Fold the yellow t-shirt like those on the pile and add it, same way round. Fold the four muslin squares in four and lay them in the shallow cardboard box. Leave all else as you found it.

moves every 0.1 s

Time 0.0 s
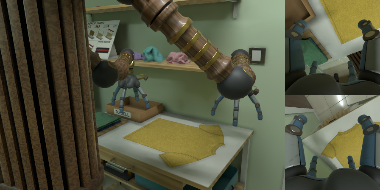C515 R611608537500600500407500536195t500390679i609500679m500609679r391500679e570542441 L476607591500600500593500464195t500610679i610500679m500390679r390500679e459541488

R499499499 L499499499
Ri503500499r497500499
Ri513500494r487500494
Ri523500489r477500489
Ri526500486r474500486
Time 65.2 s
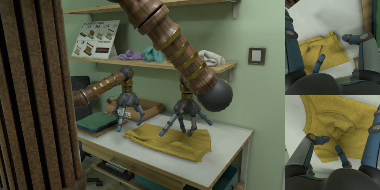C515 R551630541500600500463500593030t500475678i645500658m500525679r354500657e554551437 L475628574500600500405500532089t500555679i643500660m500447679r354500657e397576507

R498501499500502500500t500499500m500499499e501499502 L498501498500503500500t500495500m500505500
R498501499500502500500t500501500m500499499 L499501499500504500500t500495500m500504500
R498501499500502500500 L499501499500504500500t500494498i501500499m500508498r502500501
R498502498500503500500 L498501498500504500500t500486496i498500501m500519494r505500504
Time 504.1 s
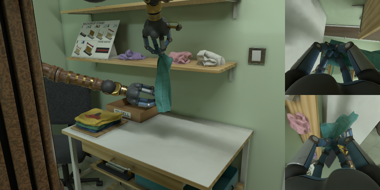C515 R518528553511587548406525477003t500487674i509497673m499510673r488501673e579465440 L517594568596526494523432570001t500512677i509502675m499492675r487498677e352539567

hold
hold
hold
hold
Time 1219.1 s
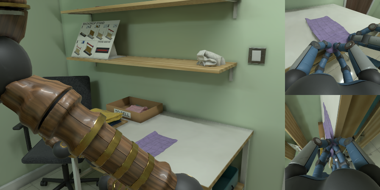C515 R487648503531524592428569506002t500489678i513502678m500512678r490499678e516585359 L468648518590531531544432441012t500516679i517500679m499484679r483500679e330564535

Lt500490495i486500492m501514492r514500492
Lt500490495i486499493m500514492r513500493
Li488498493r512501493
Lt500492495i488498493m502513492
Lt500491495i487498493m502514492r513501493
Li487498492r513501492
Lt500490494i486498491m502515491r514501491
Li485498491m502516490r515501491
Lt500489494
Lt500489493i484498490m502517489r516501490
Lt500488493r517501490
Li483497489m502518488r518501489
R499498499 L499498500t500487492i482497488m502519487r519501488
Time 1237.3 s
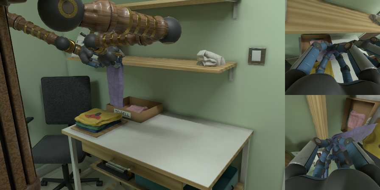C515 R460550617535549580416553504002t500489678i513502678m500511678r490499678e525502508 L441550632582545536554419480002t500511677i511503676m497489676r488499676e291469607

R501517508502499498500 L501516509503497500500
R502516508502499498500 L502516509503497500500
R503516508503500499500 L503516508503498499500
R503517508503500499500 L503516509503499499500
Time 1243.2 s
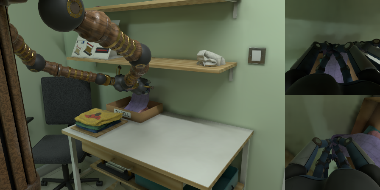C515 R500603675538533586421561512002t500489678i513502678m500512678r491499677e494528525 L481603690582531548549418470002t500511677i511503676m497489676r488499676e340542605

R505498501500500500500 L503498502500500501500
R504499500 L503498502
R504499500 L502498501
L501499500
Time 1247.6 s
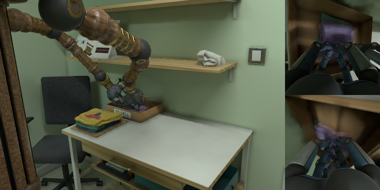C515 R483634656512582556403523487002t500489678i513502678m499511678r490499677e493523528 L464632671557580520579440514002t500511677i511503676m497490676r488500676e366496619

R495499501 L495499502
R496498501m501468476r531501477 L495498502t500481487i473497481m503528480
Rt500515489i477498484m501476483r522501484 L497498501t500487491i481497487m503520487r520500487
R500498498t500502496i493498495m501494494r505501495 Lt500498498i496497497m503504497r505500497
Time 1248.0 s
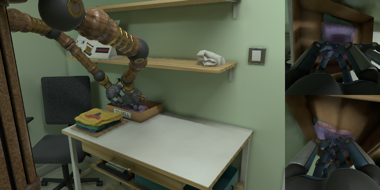C515 R481634657512582556403523487003t500489678i513502678m499511678r490498678e491523529 L462632672557580520579440514002t500511677i511503676m497490676r488500676e365497620

Rt500493500i505498500m501507500r492502500 Lt500507501i507497502m503493502r494500502
Rt500493501i506499501m501509501r490502501 Lt500508502i508497503m503491503r492500503
Rt500493502i507499502m501508502r490503503 Lt500507502i508497503m502491503r492500503
Rt500495501i506500502m500506501r493501502 Lt500504501i506499502m501493502r494500502
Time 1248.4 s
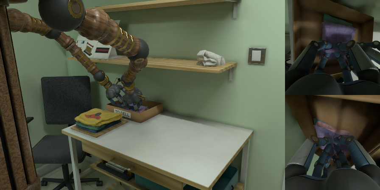C515 R481634657512582556403523487018t500481679i518500678m500519678r481500678e491523529 L462632673557580520579440514018t500519679i519500678m500482678r481500678e365496620

Rr497500501 Lt500502500m500496501
L499499499
hold
Rt500498500i503500500m500502500r497500500 Lt500502500i502501500m500498500r498500500
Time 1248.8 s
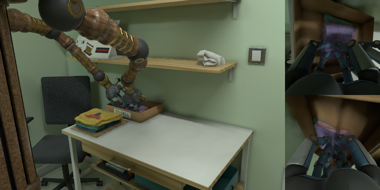C515 R481634657512582556403523487024t500478679i522500679m500522679r478500679e491523529 L462633673557580520579440514024t500521679i522499679m500478679r478500679e364497620

R500498497m500502500 Lt500503500
R500498496t500498500m500502500 L499498498t500502500
R501498496t500497500i503500500m500503500r497500500 L498497499t500503500i503500500m500497500r497500500
R502497496 L498497500
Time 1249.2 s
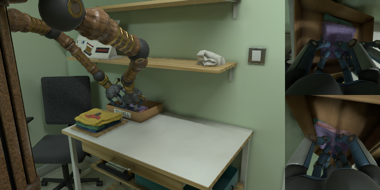C515 R481634657512582556403523487029t500476679i525500679m500524678r475500679e492522529 L461632673557580520579440514029t500524679i524500679m500476679r476500679e364496620

R501495495t500497500i503500500m500504500r497500500 L497495499t500504500i504500500m500496500r496500500
R500493493 L496493498
R500491492 L495491497
R499490491 L494491496
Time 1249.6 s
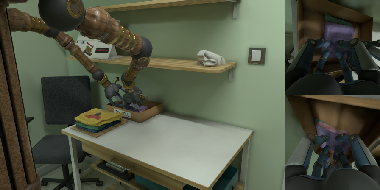C515 R482631655512582556403523487035t500473679i527500679m500528678r473500679e496521527 L460630673557580520579440514036t500528679i528500679m500472679r473500679e362494620

R498489490 L493490495501500499500
R498489490 L492489495503500497500
R496488490 L492488493504500497500
R495488489 L490489491505500497500
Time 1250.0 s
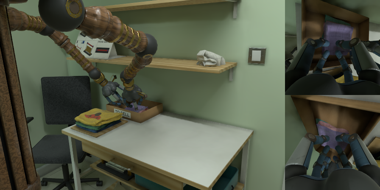C515 R481627651512582556404523487036t500473679i528500679m500528679r472500679e502517525 L456626671559578523577438512036t500528679i528500679m500472679r472500679e354491622

R493488488 L491488489504500496500
R493488486e507491499 L490488488504500496500
R491488486 L490488487504500497500e474507500
R490488486 L490489486504501497500e473509499
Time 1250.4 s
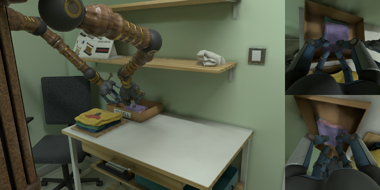C515 R477622646512582556404523487036t500473679i528500679m500528679r472500679e507513523 L452620666562573528574433508037t500528679i528500679m500472679r472500679e341491622

R491489487 L491489487504501496500e474510498
R492490489 L493490489504500496500e476511497
R495494491 L494494491504500496500e482515497
R497496494 L497496494504500497500e483517496
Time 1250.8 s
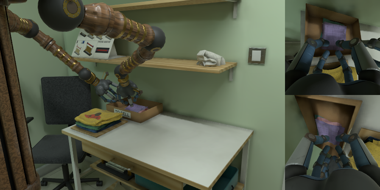C515 R474618642512582556404523487036t500473679i528500679m500528679r472500679e510510521 L449617662566568533571429503037t500528679i528500679m500472679r472500679e330495621

L499497497502500498500e490513497
R499498498 L500498498e499506499
Le503503500
hold
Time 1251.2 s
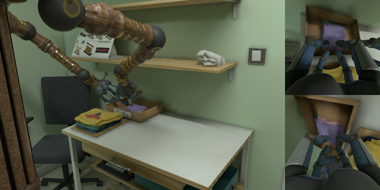C515 R473617641512582556403523487036t500473679i528500679m500528679r472500679e510510521 L448616661567566534569428502037t500528679i528500679m500472679r472500679e327497620

hold
R500497496 L499497497498499499500
R500495493500501499500 L498495495495497498500
R500492489500501498500 L498492493492496497500
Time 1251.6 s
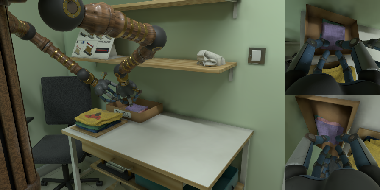C515 R474616640513582555404524488036t500473679i528500679m500528679r472500679e511510520 L448615661568566533568427506037t500528679i528500679m500472679r472500679e326497620

R499490486501501498500t500499500i501500500r499500500 L498491491489495497500
R500489486501502498500 L498491490488494497500
R500489486500502498500 L498491490488494496500
R500489486500502498500 L497491492488495496500
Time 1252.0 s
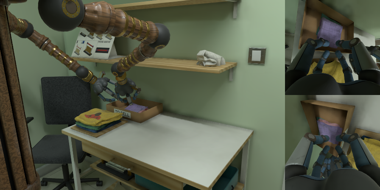C515 R474612634517581556404527490037t500472679i528500679m500528679r472500679e515507518 L447612657569567527562426525037t500528679i528500679m500472679r472500679e323494620

R500489486501502498500t500499500m500501500r499500500 L497491492488495496500
R500488486501502498500 L498492491488494497500
R501488486 L498492490489494497500
R501488486500501498500 L498492490489495496500
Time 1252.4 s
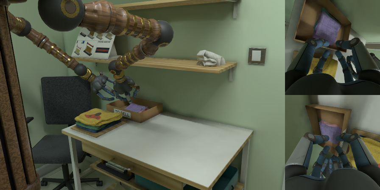C515 R474607628520580556405529493038t500471679i529500679m500529679r471500679e518505515 L446609653571568521555429544037t500528679i528500679m500472679r472500679e320491619

R501488486500502498500i501500500m500501500 L498493491488495496500
R500487486501502498500 L498493491488495496500
R501487486501502498500 L498493491488494496500
R501487486500502498500e503492499 L499493491488494496500
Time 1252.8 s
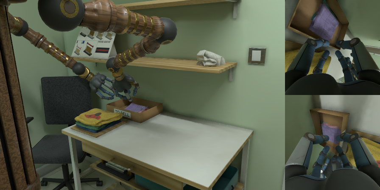C515 R474602623524579557405532496039t500471679i529500679m500530679r471500679e521502513 L445606649573566515546435561037t500528679i528500679m500472679r472500679e317491618

R501486487500502498500t500499500i501500500m500501500r499500500e503491499 L499493491489495497500
R500486486500501498500e503491499 L499493491489495497500
R500486485501501498500t500498500i502500500m500501500r498500500e503493498 L499493491488495496500
R500486485501502498500e503493498 L499494490488495496500
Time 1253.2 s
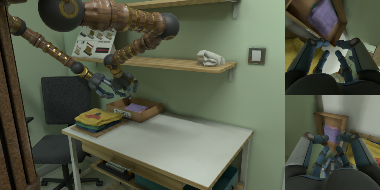C515 R475596617528577557406535498041t500470679i530500679m500530679r470500679e524498511 L445603646576564509537445575037t500528679i528500679m500472679r472500679e314490618

R499485486500502498500m500501500 L499494490488494496500
R499485485500502498500 L499494490488494496500
R499484485501502498500t500499500i501500500m500501500r499500500 L499494491488495496500
R499484485501502498500m500501500 L499494491489495496500
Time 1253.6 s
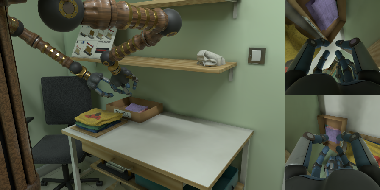C515 R475589611532576557407538502043t500469679i531500679m500531679r469500679e526494510 L445601642580560505526459587037t500528679i528500679m500472679r472500679e311491617

R500484486500502498500t500499500i501500500m500501500r498500500 L499495491489494497500
R500484486500502498500m500501500r499500500 L499495490488494497500
R501484486500502498500 L500495490488495496500
R501484486500501498500 L500495490488495496500
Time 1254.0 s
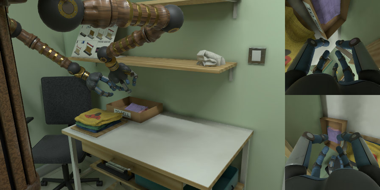C515 R475582605536575556409540504045t500468679i532500679m500532679r467500679e528490508 L445599638583556501516474595037t500528679i528500679m500472679r472500679e308493616

R502483486501501498500t500498500i502500500m500502500r499500500e503488497 L500495490488494496500
R503482486501502498500 L500495490488494496500
R504483487500502498500r498500500 L500495491489494496500
R506483488500502498500 L500495492489495496500
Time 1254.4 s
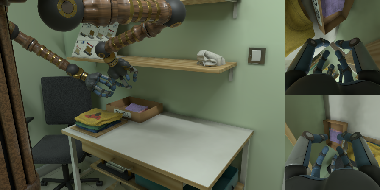C515 R476575599539573556410543506048t500466679i534500679m500534679r466500679e529485506 L445597634586551499506491599037t500528679i528500679m500472679r472500679e304496614

R508482488501502498500t500499500i501500500m500501500 L500495491488495496500
R508482488501502498500 L500496491488494497500
R510482489500502498500t500499500i501500500m500501500r499500500 L500496491489494497500
R512482489500502498500m500501500e504486493 L500495492489495496500
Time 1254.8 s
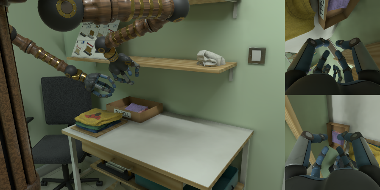C515 R480567595543571556411546509050t500465679i535500679m500535679r465500679e532480502 L445595631589546498497510599037t500528679i528500679m500472679r472500679e301500612

R514482488501502498500t500499500i501500500m500501500r498500500e506484490 L500496492489495496500
R515481487501502498500m500501500 L501496492489495496500
R517481486500502498500t500498500i502500500m500502500 L501496491489495496500
R519481484500501498500t500499500 L500497491489495497500
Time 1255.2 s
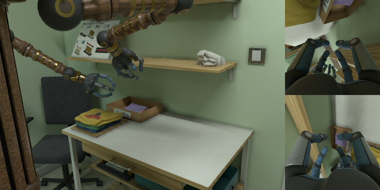C515 R487559590546570555413548512052t500464679i536500679m500536679r464500679e535472497 L445593628592540498490527596037t500528679i528500679m500472679r472500679e298504610

R521480484501501498500t500499500r499500500 L500496492489494497500
R522480483501502498500t500499500 L501496492489494496500
R524480483500502498500i501500500m500501500r498500500e508482477 L501497492489495496500
R525480483500502498500t500499500e508481475 L500497492489495497500e499508498
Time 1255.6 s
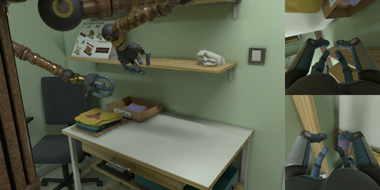C515 R497550583549568554415550514055t500462679i537500679m500537679r463500679e540465486 L445592625594534500484544588037t500528679i528500679m500472679r472500679e294510607

R526479483501502498500t500499500i502500500m500502500e508482473 L501496492489495497500
R528479482501502498500t500499500 L501496492489495496500
R528480482500501498500t500499500r499500500 L501497492490495496500
R526481484500501498500t500499500 L501498493491495497500
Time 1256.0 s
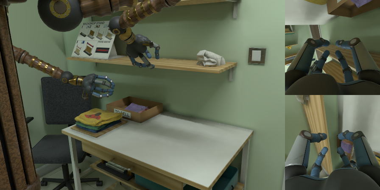C515 R510541576552566554417553517058t500461679i539500679m500539679r461500679e544457472 L446591622596529502481559578037t500528679i528500679m500472679r472500679e292515603

R523483486501502498500 L500498494492496497500
R518487490 L500498496493497498500
R513491493e500493488 L501498497495498499500
R507495496e499494495
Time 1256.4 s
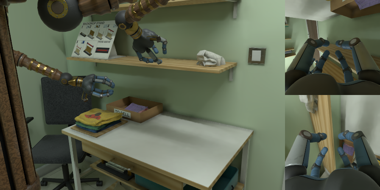C515 R518535572554565553418554518059t500461679i539500679m500539679r461500679e546452463 L446590621596526504479568570037t500528679i528500679m500472679r472500679e290518601

L500499498
hold
hold
hold
B495495500
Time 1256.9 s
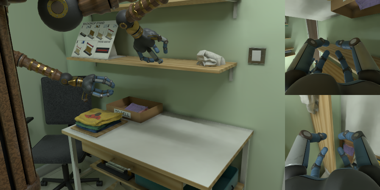C515 R519535572554565553418554518059t500461679i539500679m500539679r461500679e546451462 L446590621596526504479568570037t500528679i528500679m500472679r472500679e290519601

B486485500
B477475501
B469467501
B463461500
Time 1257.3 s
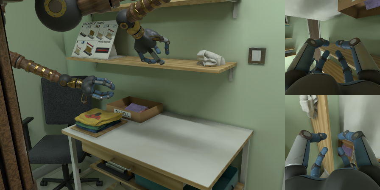C515 R521535559555565553418554518059t500461679i539500679m500539679r461500679e548451448 L448590608596526504479568570037t500528679i528500679m500472679r472500679e291519587

B460457500
L500500500500499500500 B460457501
L500501502 B462459501
B466463500
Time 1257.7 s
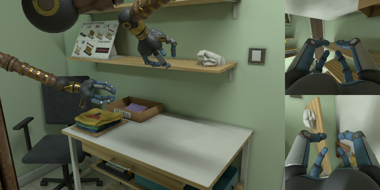C515 R525535533554565554418554518059t500461679i539500679m500539679r461500679e552451424 L453590581596526505478568570037t500528679i528500679m500472679r472500679e296519561

B472470500
B480479500
B489488500
hold
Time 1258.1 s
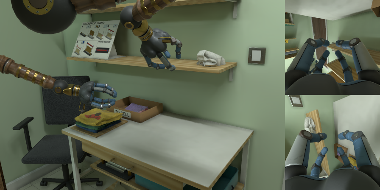C515 R528535518554564554418554518059t500461679i539500679m500539679r461500679e555451410 L455589567596526505478568570037t500528679i528500679m500472679r472500679e298520547

hold
hold
hold
hold
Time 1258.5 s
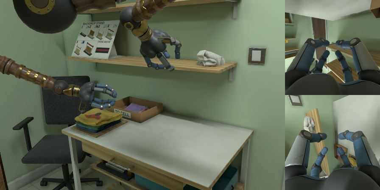C515 R527535521554565554418554518059t500461679i539500679m500539679r461500679e555451411 L455590569596526505478568570037t500528679i528500679m500472679r472500679e298519548

hold
hold
hold
hold
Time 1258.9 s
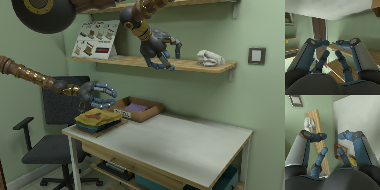C515 R527535519554565554418554518059t500461679i539500679m500539679r461500679e555451410 L455590568596526505478568570037t500528679i528500679m500472679r472500679e298519547

hold
R503496502t500499500i501500500m500501500r499500500
R508492507
R513489512500499501500t500499500m500501500
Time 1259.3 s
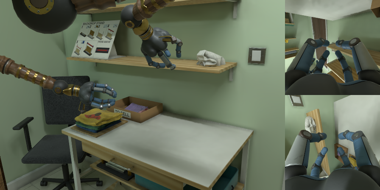C515 R529533522554565554418554518060t500460679i540500679m500540679r460500679e555450410 L455590568596526505478568570037t500528679i528500679m500472679r472500679e298519547

R517487516499499501500t500499500i502500500m500501500r499500500
R519486518m500501500
R518486519500499500500t500499500m500501500r498500499e498494502
R518488518500499500500t500499500m500501500e498495503
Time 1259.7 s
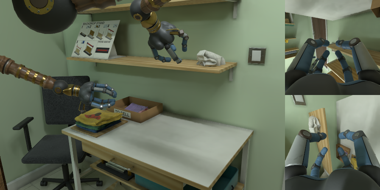C515 R537528530553566553417553516062t500459679i541500679m500541679r459500679e554448410 L455590568596526505478568570037t500528679i528500679m500472679r472500679e298519547

R518489517500499501500t500499500i501500499m500502500r498500500e499498503
R519491518500499501500t500499500m500501500e500502504
R520492518500499501500t500499500i501500500m500501500e499502507
R520493518500499500500t500499500i501500500m500501500
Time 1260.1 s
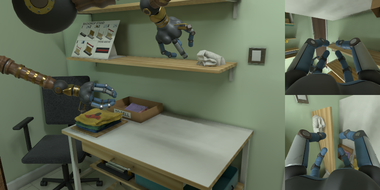C515 R545524539551567553416552515064t500458679i542500679m500542679r458500679e553447412 L455590568596526505478568570037t500528679i528500679m500472679r472500679e298519547

R519493519500499500500t500499500i502500500r499500500
R519494519500499501500t500499500i501500500m500501500
R519493519500498501500t500499500i501500500m500501500r498500500
R520494519t500499500i501500500m500501500r499500500
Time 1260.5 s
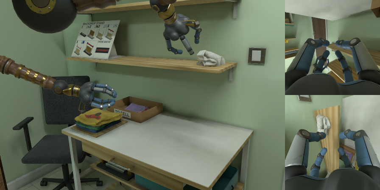C515 R554522549549568554415552512067t500457679i543500679m500543679r457500679e553448415 L455590568596526505478568570037t500528679i528500679m500472679r472500679e298519547

R520495518500499500500e497504514
R518496516e497504513
R515497514500499500500t500499500i501500500m500501500r499500500e498506512
R511498510e498505511
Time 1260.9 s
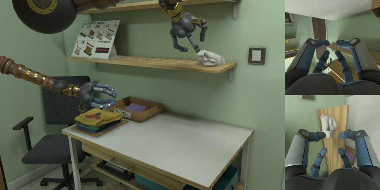C515 R562520557548569554415551511068t500456679i544500679m500544679r456500679e551449420 L455590568596526505478568570037t500528679i528500679m500472679r472500679e298520547

R508498506500500501500
R504499502
hold
hold
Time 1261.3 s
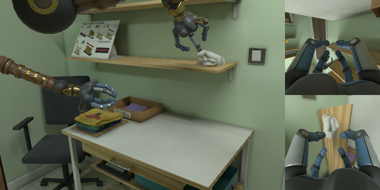C515 R564520560548570554414551510069t500455679i545500679m500545679r455500679e551450421 L455590568596526505478568570037t500528679i528500679m500472679r472500679e298520547

hold
hold
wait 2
R501499497
hold
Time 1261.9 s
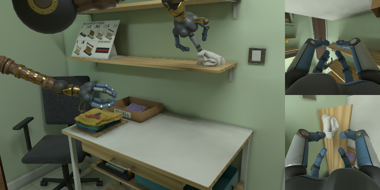C515 R564520559548570554414551510069t500455679i545500679m500545679r455500679e551450421 L455590568596526505478568570037t500528679i528500679m500472679r472500679e298519547

R500499498
hold
hold
R501500501t500499500i501500500m500501500r499500500
R502500504500499499500t500497500i503500500m500503500r497500500
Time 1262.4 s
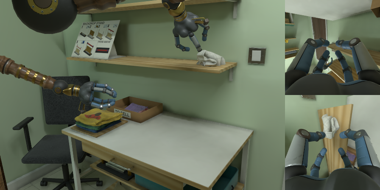C515 R564520560548570554414551510070t500455679i545500679m500545679r455500679e551450421 L455590568596526505478568570037t500528679i528500679m500472679r472500679e298519547

R504502507t500496500i504500500m500504500r496500500
R505503509500499500500t500498500i502500500m500502500r498500500
R505505510t500496500i504500500m500504500r496500500
R507505511501499500500t500498500i503500500m500503500r498500500
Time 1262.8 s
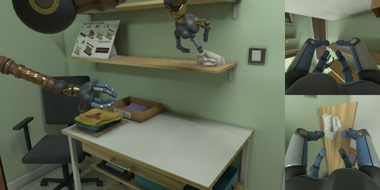C515 R566523565547570554414551509079t500450679i549500679m500549679r451500679e551453425 L455590568596526505478568570037t500528679i528500679m500472679r472500679e298520547

R507507511t500495500i505500500m500505500r495500500
R507508510500499500500t500498500i502500500m500502500r498500500
R508508510t500495500i505500500m500505500r494500500
R509509511501499499500t500498500i502500500m500503500r498500500e497510513
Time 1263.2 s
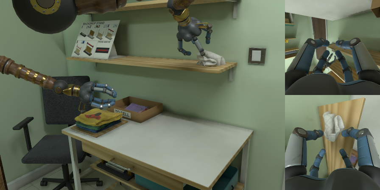C515 R570526571546570555414551508088t500446679i554500679m500554679r446500679e550457429 L455590568596526505478568570037t500528679i528500679m500472679r472500679e298520547

R509511511t500496500i504500500m500505500r496500500
R510511510500499500500i503500500
R510512511
R511514511
